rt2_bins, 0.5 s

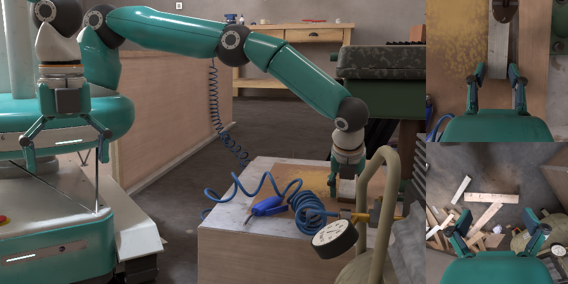R 437 36 171, 0 0 -100, 0 100 0, 96. L 436 658 24, -32 38 -87, 74 67 2, 48. Camera 1085 -52 346, -86 46 -22, 47 88 0

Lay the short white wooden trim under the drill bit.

0 128 128 128 128 128 128 0 133 117 159 128 128 128 21
